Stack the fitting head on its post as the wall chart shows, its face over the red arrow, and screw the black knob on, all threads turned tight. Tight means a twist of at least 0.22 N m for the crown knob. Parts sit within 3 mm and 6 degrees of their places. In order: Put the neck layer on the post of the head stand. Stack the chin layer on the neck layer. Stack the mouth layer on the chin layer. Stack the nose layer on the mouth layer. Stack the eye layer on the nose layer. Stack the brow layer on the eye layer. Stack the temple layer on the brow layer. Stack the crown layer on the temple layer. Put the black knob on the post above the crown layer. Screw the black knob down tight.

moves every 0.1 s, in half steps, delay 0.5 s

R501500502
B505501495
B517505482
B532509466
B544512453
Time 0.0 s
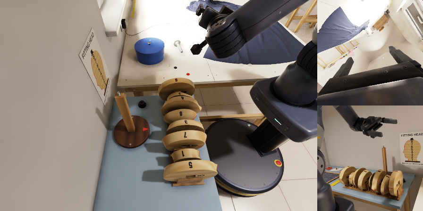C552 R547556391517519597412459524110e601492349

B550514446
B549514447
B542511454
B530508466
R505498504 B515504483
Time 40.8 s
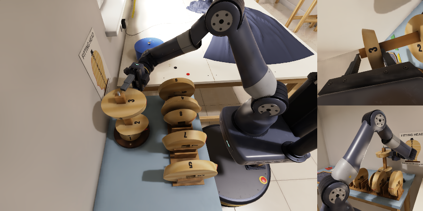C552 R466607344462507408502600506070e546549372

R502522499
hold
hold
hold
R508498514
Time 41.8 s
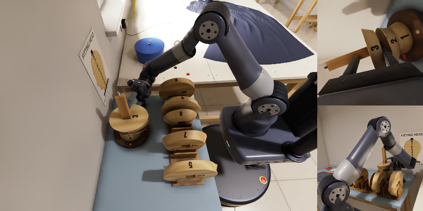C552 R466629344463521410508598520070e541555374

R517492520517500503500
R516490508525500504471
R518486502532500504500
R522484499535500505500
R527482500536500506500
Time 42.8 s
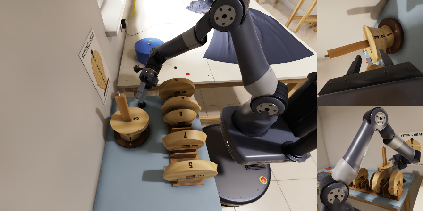C552 R475625357461545419504588547046e556542372

R575484506535500505500
R579486505535500505500
R581490504535500505500
R582494501535500505500
R580498499537500503500
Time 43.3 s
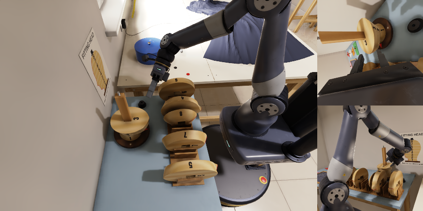C552 R489620358457567439500567574041e577529361

R578500499535500505500
R569504498532500504500
R562508498532500504500
R547510496527500503500
R534512496521500502500
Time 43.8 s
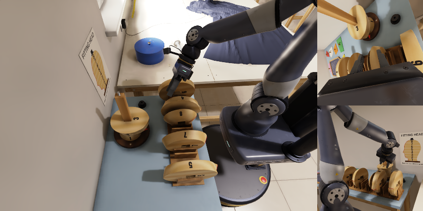C552 R511617359453581465498538592041e605523346

R522516497518500502500
R515518497514500502500
R509512499507500500500
R503504500
R498500501500500500500
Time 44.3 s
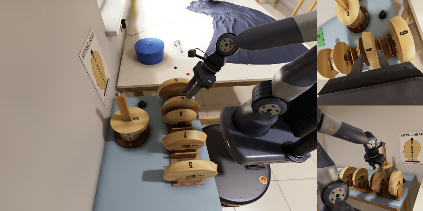C552 R528618358449585490497510599041e627527338

hold
R498504501
R488520501
R478536501502498499500
R473546500
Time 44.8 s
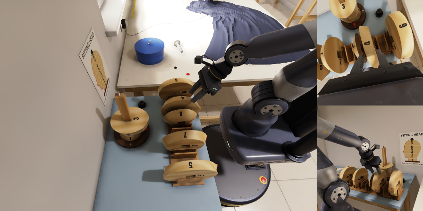C552 R530621358448586497497501600041e630528338

R473546500
R477536499
R486524500
R493512500
hold
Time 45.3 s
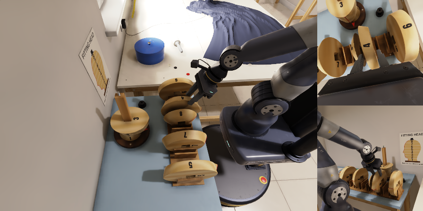C552 R526628358449586497496501600041e620525342

hold
R501500502500500500479
hold
R500500500
hold
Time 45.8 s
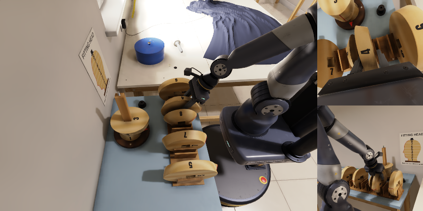C552 R523634357449586497496501600041e610524345

hold
hold
hold
hold
R500480503
R500458503
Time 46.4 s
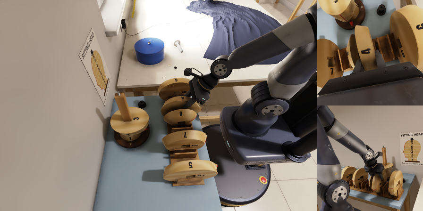C552 R523635357449586497496501600031e610524345

R498436501
R497418502
R498402501
R496394501498500501500
R486396498490500500500
R473402492480500499500
R460426489470498499500
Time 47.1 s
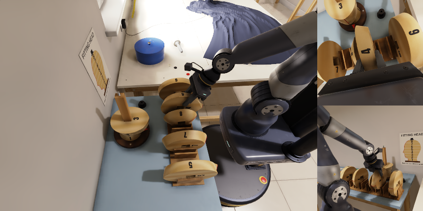C552 R523624357449586497496501600031e622525342

R452452487464498498500
R450466489462498498500
R452472487462498498500
R452472487463500499500
R452472487464500498500
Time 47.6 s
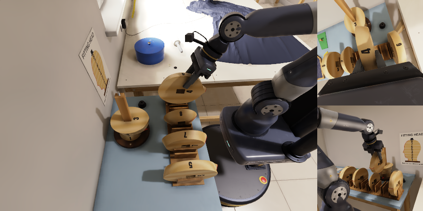C552 R519596356450586489496511599031e626526339

R452472487463498497500
R453472489462498498500
R453474489463500499500
R453478489462500498500
R453482489463498497500
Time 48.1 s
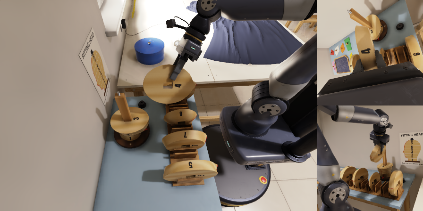C552 R506588352452577458495545589031e608523345

R453486489463498497500
R454490491462500498500
R454494491462500498500
R454496491463498499500
R454498491463498499500
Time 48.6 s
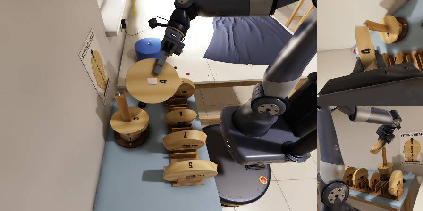C552 R492581349455559433496574567031e590525353

R453500492463500497500
R454500494463500497500
R455500495464498498500
R458504496467500499500
R472520495474500498500
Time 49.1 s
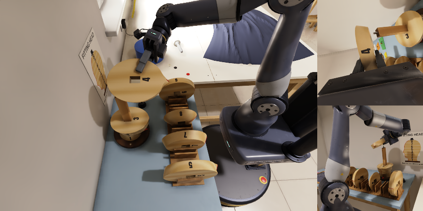C552 R479580346458533415497593537031e573530361

R486532498484500499500
R494524499
hold
hold
hold
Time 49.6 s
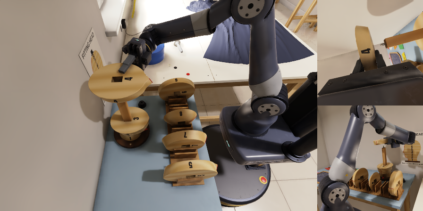C552 R467581344459505409499600506031e558539367

R507512503498496501500
R510524503498492501500
R505526504498494501500
R503520500
R503520500
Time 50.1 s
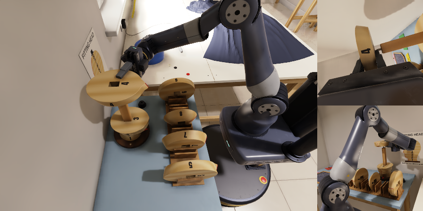C552 R465586344459501409500600501031e555541368

R502520499
R502524499
R503528500502500499519
R503524500
R503522500
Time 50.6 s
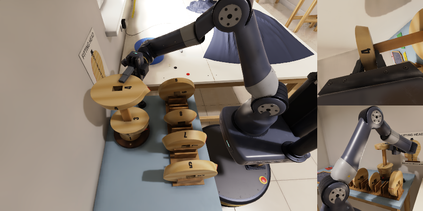C552 R466592345463500407499600501031e552544370

R503528500503500498500
R502538503508500497500
R503552505514500495500
R505566507517500493500
R507570507520500493500
